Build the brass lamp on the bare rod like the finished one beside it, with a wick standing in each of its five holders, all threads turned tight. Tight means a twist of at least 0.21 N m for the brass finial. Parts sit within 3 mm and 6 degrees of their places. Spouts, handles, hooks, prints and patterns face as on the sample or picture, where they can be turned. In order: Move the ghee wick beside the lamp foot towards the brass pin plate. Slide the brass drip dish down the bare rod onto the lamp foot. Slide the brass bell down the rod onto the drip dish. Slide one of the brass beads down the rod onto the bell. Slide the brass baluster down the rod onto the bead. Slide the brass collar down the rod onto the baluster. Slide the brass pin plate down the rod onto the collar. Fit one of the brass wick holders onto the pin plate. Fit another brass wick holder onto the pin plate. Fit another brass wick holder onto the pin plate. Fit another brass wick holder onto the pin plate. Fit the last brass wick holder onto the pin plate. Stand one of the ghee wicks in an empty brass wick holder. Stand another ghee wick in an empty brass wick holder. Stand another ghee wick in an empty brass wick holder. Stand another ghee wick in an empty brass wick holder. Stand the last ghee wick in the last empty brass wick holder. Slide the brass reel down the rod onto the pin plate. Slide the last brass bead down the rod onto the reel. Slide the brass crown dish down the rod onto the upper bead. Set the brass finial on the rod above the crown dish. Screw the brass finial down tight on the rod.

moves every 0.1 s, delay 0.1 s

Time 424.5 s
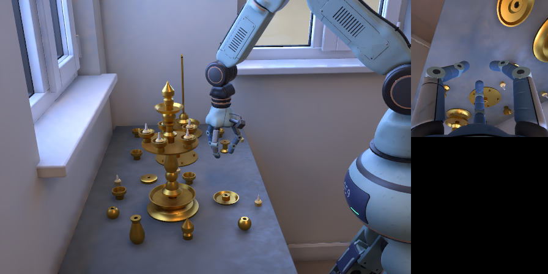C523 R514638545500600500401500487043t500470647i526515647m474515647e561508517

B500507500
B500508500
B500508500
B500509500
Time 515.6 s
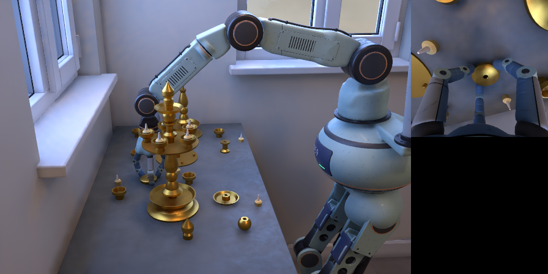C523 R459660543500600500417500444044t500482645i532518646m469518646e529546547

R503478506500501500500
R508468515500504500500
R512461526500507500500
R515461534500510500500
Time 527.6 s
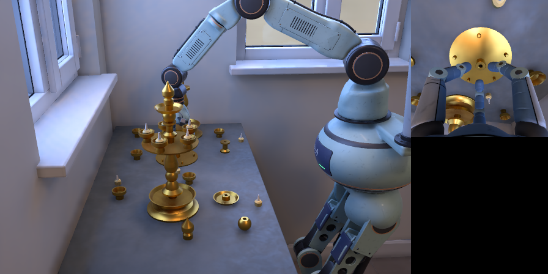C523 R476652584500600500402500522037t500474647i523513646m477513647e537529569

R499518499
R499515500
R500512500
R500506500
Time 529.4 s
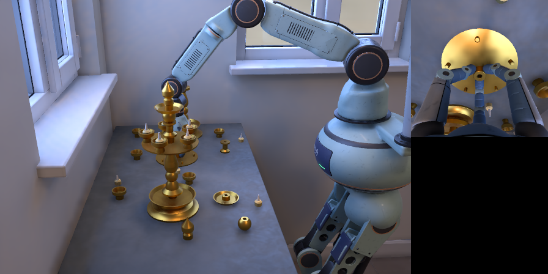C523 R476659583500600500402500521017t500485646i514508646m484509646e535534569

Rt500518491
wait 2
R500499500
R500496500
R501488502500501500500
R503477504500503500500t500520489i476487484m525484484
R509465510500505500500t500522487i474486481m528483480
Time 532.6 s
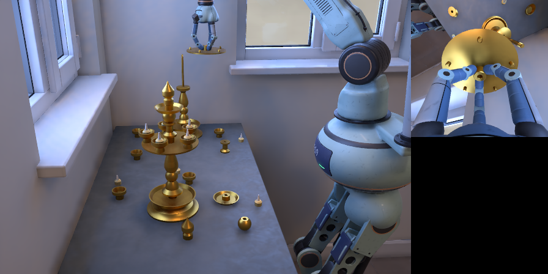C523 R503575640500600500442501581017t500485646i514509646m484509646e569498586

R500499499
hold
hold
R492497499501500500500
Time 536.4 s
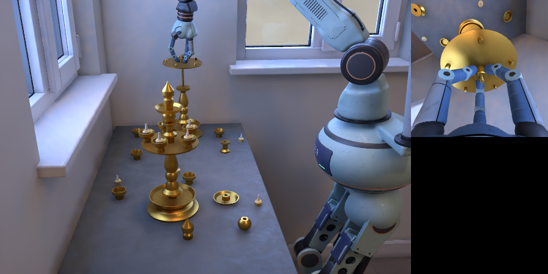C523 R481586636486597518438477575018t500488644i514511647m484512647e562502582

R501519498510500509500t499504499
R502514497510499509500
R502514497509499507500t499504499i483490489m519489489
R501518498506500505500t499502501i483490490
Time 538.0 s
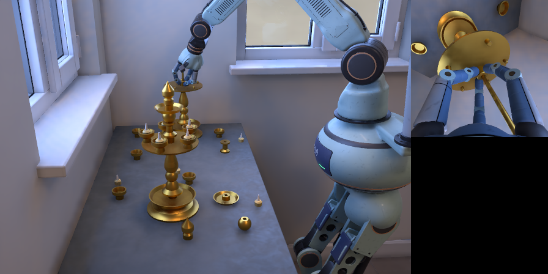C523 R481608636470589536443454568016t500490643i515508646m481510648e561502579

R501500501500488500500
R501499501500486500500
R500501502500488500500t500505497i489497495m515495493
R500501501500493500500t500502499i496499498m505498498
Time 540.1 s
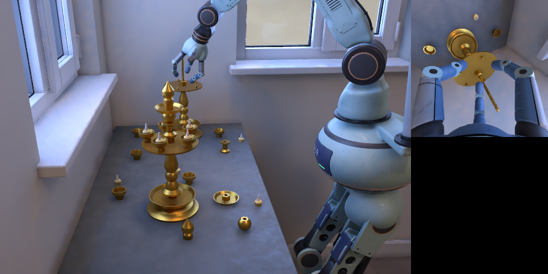C523 R483596614464589528429454554052t500466646i529517646m470517647e570491568

R478512453497496496500
R476514456497496496500
R474516455496495496500
R474517456495495496500
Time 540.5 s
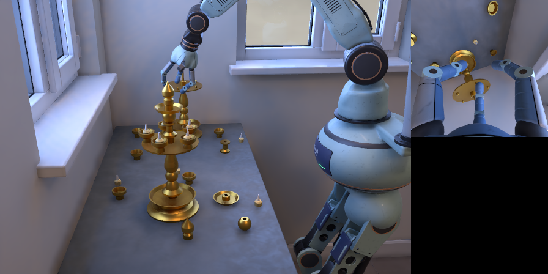C523 R473602594468592522424461552052t500466646i529517646m470517647e562497562

R474518458495495496500
R473518460496495496500
R473519460496495496500
R474520459495495497500
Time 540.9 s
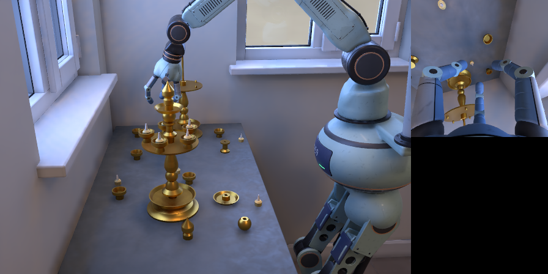C523 R463609577472595515419469549052t500466646i529517646m470517647e554503559

R474520459495494497500
R475520460495494497500
R476521460495495497500
R476523459495495497500
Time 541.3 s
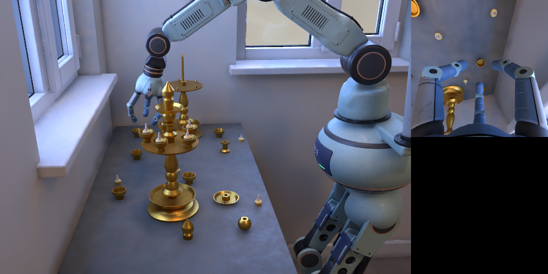C523 R451619557478597505413478543052t500466646i529517646m470517647e540520552

R478524457495495497500
R481524457495495497500
R484525456495495497500
R487526457495495498500
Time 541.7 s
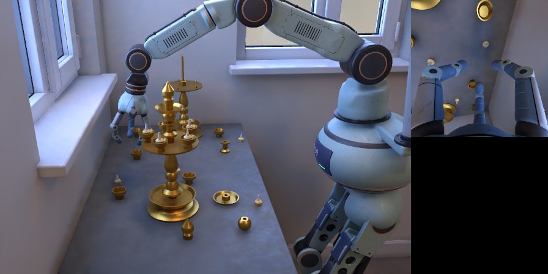C523 R442629538483599497409486538052t500466646i529517646m470517647e532538545

R491528457496496499500
R494528461497497499500
R497526469497498499500
R499522478498498500500
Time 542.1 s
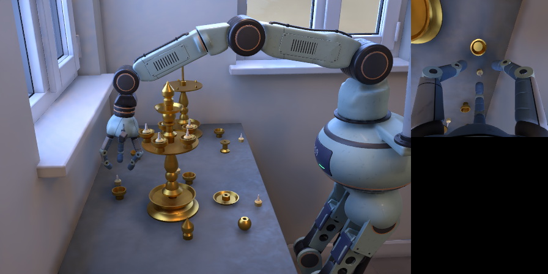C523 R438641519487599491406490533052t500466646i529517646m470517647e528554538

R500513488499499500500
R500505496
hold
hold
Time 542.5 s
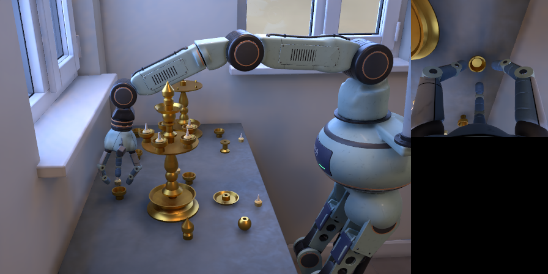C523 R438646515487599489406491532052t500466646i529517646m470517647e528558536

hold
hold
R500506500
R500513499
R500518499
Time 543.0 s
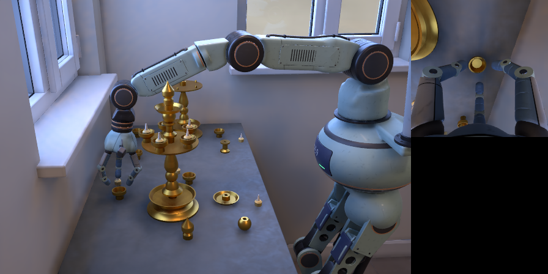C523 R438648515487599489406491532052t500466646i529517646m470517647e528559536

R500519499499499500500
R499515499
R500511500
R500506500
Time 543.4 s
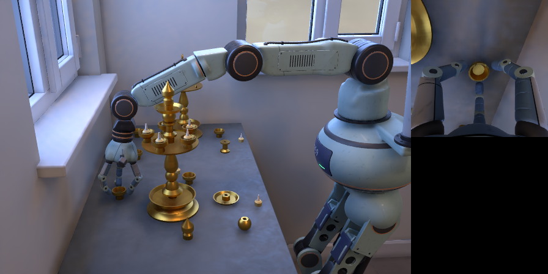C523 R438655514487598488405491531052t500466646i529517646m470517647e527566536

hold
hold
Rt500504500i496498500m504498500
hold
Rt500504500i496498500m504498500
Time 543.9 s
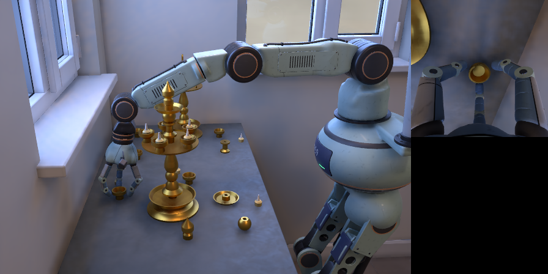C523 R438656514487598488406491532048t500468646i528516646m472516647e527566536

Rt500504500i496497500m504498500
Rt500504500i496497500m504498500
Rt500504500i496497500m504497500
Rt500501500i499499500m501499500
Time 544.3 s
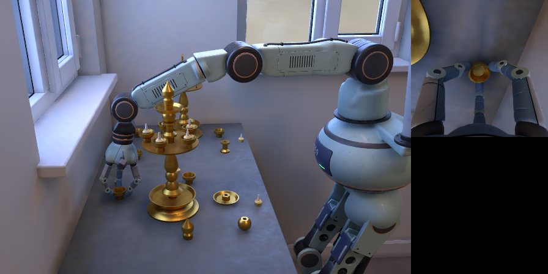C523 R438656514487598488406491532040t500472646i524514647m476514647e527566536

R500500500t500504498i494496497m507496497
Rt500508497i489493495m512493495
Rt500511496i486492494m514492494
hold
hold
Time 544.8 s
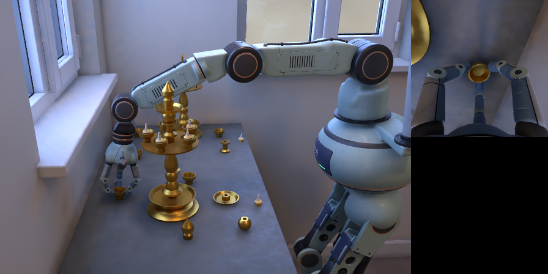C523 R438656514487598488406491532037t500473646i523513646m477513646e527566536

R501493505500502499500
R503484510501504499500
R506476518501506498500
R510470524502509496500
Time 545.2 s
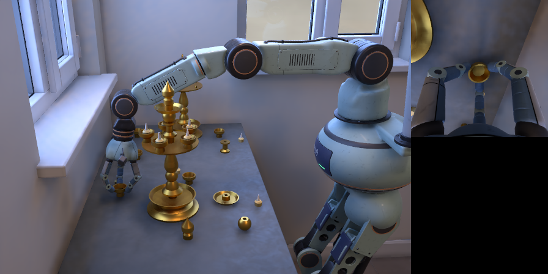C523 R439651517488599489407492535037t500473646i523513646m477513646e528558538

R515467529502512495500
R517468529503513495500
R520468529503513494500
R522468528503513494500
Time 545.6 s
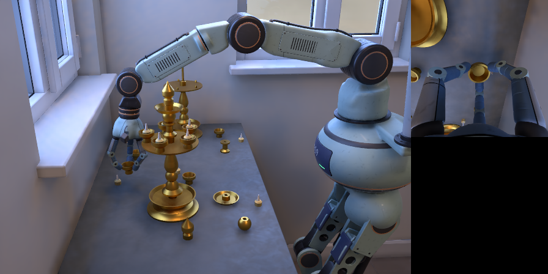C523 R445639528492599494413496549037t500473646i522513646m477513646e530545542

R522471526503512495500
R522475524503510496500
R518482518502507497500
R512487513502505498500
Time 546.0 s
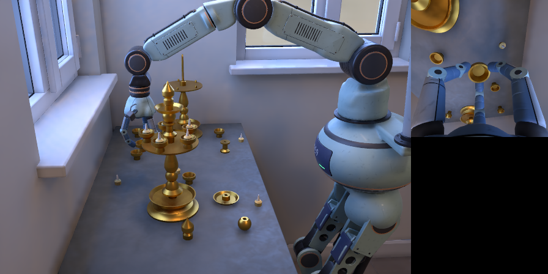C523 R455626541498600499424500565037t500473646i522513646m477513646e536527547

R506493506
hold
hold
hold
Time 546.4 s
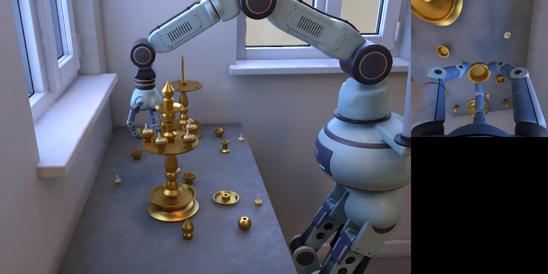C523 R458623543500600500426500567037t500473646i522513646m477513646e537525548

B500499500
B500494500
B500488500
B499482500
B499476500
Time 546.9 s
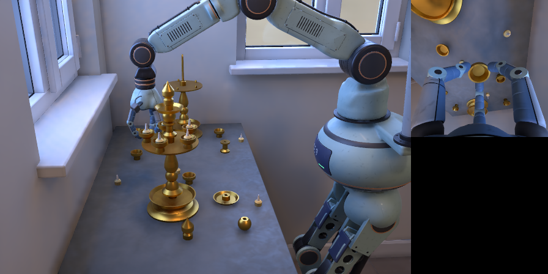C523 R458623545500600500426500567037t500473646i522513646m477513646e537526550

B499472500
B499468500
B499467500
B499466500
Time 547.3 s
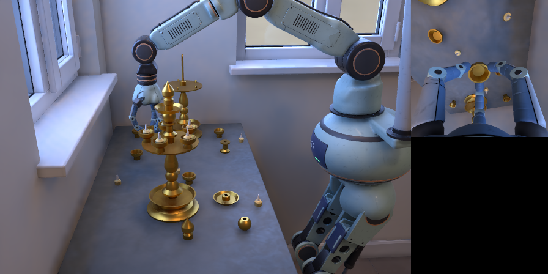C523 R457623559500600500426500567037t500473646i522513646m477513646e537526566

B499466500
B499467500
B500469500
B500473500
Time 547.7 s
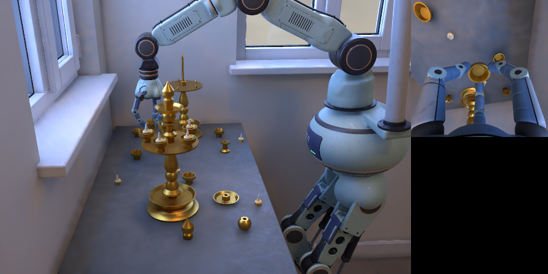C523 R457623573500600500426500567037t500473646i522513646m477513646e536526577

B499478500
B499484500
B500489500
B500495500
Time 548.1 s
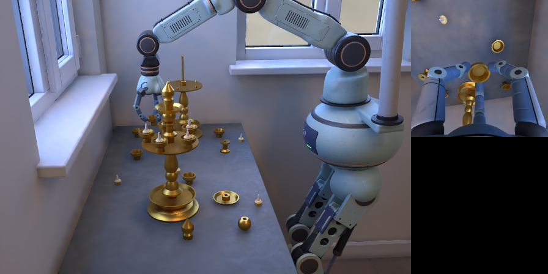C523 R457623583500600500426500567037t500473646i522513646m477513646e536526587

hold
hold
hold
hold
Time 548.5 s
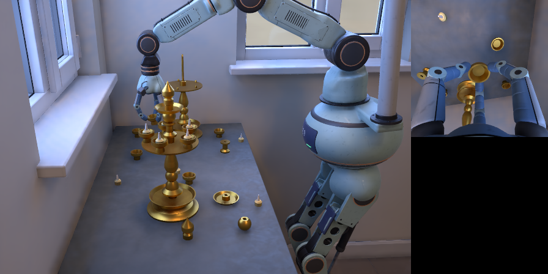C523 R457623584500600500426500567037t500473646i522513646m477513646e536526588

hold
R503492506500502501500
R507483513500504501500
R511472520500508502500
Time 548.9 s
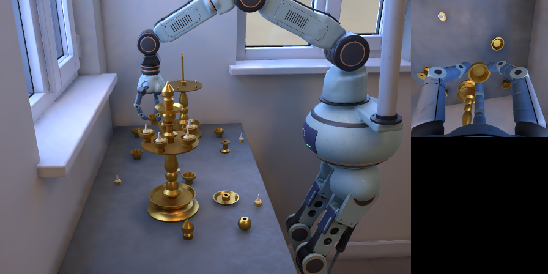C523 R457622585499600500426499568037t500473646i522513646m477513646e537524589

R514464525501511504500
R516459529501514505500
R517460530500515505500
R518462534499516505500i488493495m512492494
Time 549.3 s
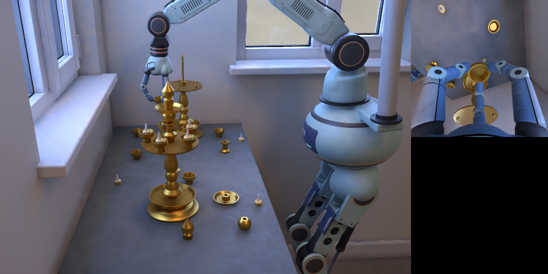C523 R463608595494600501438495578037t500473646i522513646m477513646e546511593

R519468537499517505500
R519482540500515504500
R519496540500513504500
R515509532499510503500
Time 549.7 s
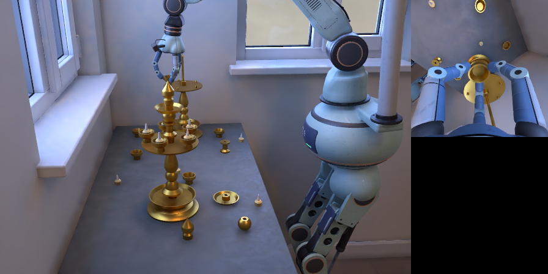C523 R472595613486599503461492592037t500473646i523513646m477513646e560497601

R509516520499506502500
R504513510500503501500
R501506503
hold
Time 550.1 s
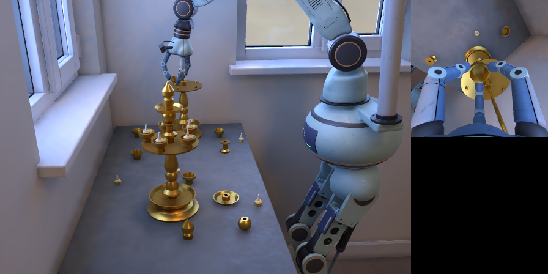C523 R475600621483598503470492595037t500473646i522513646m477513646e560497603

hold
hold
R501501501
R501503502
R502503503500500499500
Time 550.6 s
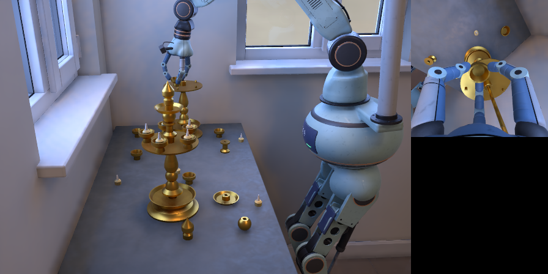C523 R475600622483598503469492595037t500473646i522513646m477513646e560497603

R502503504499500499500
R501504503
R501505502
R501505501
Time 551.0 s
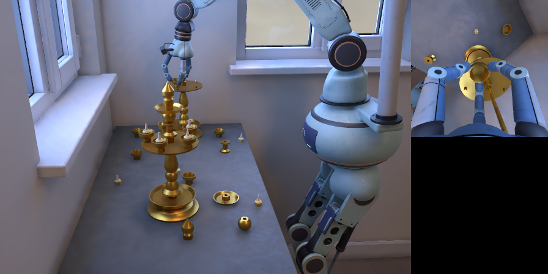C523 R476602623484599502469493595037t500473646i522513646m477513646e560498604

R500504500
R500505500
R500504500
R500502500
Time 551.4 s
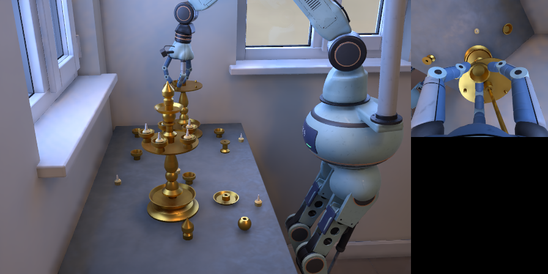C523 R476604623484599502469493595037t500473646i522513646m477513646e559498604

hold
hold
R499501500
R498501501
R497500501
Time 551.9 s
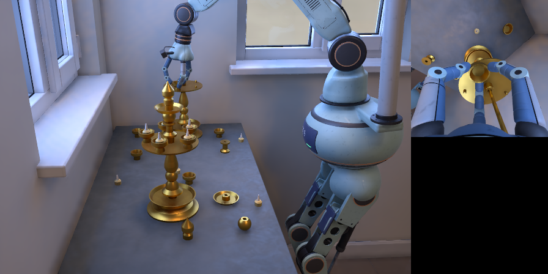C523 R476604623484599502469493595037t500473646i523513646m477513646e559499604

R497500501t500508497i491495497m509494497
Rt500503499i497498499m503498499
Rt500499500i501500500m499501500
Rt500497500i503501500m498502500
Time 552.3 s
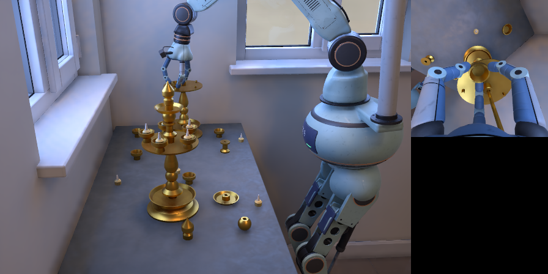C523 R475604623484599502469493595038t500472646i523513646m476513646e558499604

Rt500496500i504502500m497502500
hold
Rm498501500
Rt500499500i502501500
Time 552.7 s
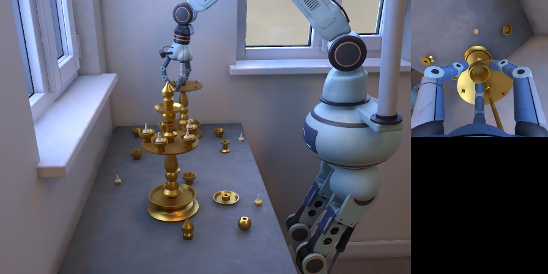C523 R475604623484599502469493595047t500468646i527515646m473516646e558499604

Rt500499500m499501500
R500498500i501501500m499501500
hold
R500498500
hold
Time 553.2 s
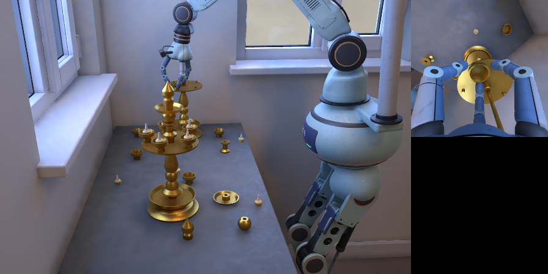C523 R475604623484599502469493595049t500467646i528516646m472516646e558499604

hold
hold
R500491497500498499500
R501482492501495499500t500499500i501501500m499501500
R504477480502492499500
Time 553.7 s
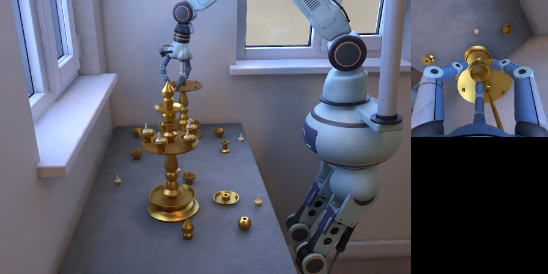C523 R475602623484599502468493595049t500467646i528516646m472516646e559499604

R507476467502488499500
R508482457502485499500
R509491452502483498500
R510501452502482498500
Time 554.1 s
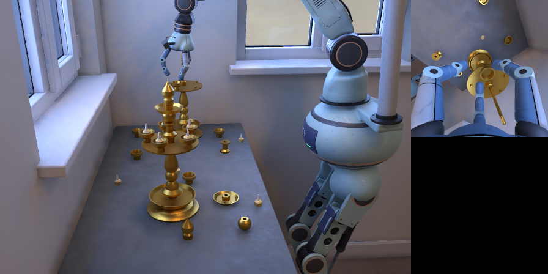C523 R477593610485599503453490588051t500467646i529517647m471517646e564493598

R510508455502482498500
R510514458502482498500
R510518460501482498500
R509521463501482498500
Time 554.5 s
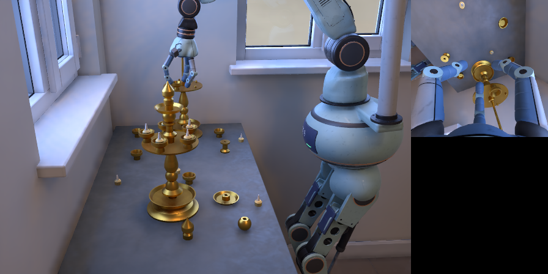C523 R483597588487599503428489568051t500466646i529517647m471517646e566492589

R509523465501482498500
R507524466501482498500
R507526466502482498500
R506527467501483499500
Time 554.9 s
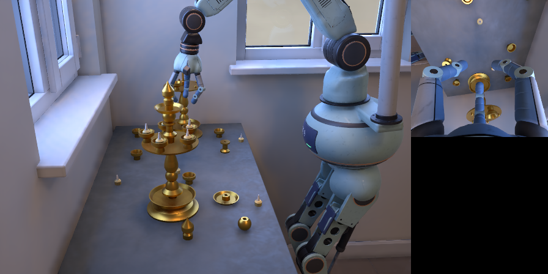C523 R486606574489599502413490549051t500466646i529517647m471517646e563495585

R506529467501482499500
R505531466501482499500
R503531467501483499500
R502533466501482498500
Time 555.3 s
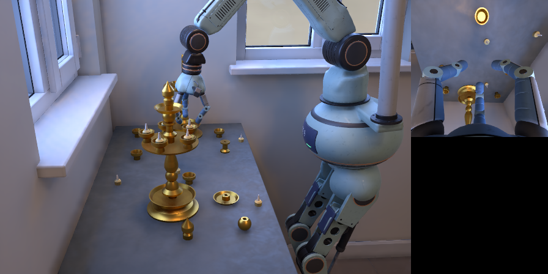C523 R489620558491600502403491520051t500466646i529517647m471517646e556502575

R501535465501482498500
R501537466501484499500
R501539467500485499500
R500534474500489499500
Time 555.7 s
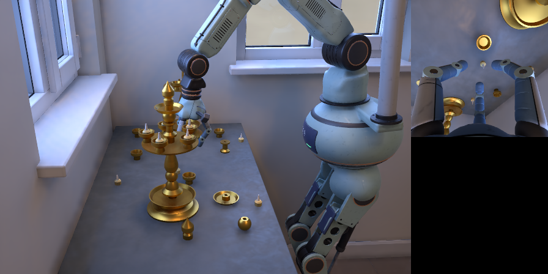C523 R489636542493600502400493494051t500466646i529517647m471517646e548514565

R499526483500493500500
R499515492
R500506497
R500501500
